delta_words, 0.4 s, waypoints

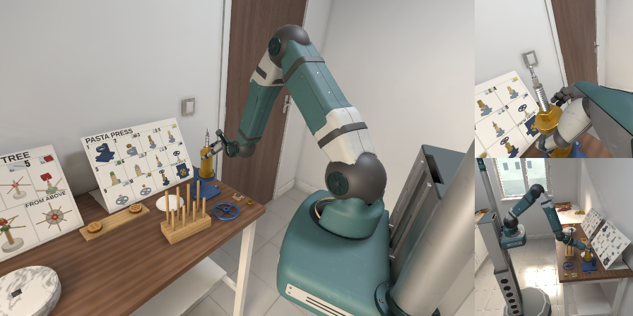R -85 464 947, -79 57 23, 28 0 96, 74, tips 13 3 124, 25 91 125, 7 93 125. Base. Camera 1528, 4 45 89, 100 -8 0

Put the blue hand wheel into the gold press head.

R right 1 up 5 tipaway 0 close 1t502500500i500500500m500498500 B500500500
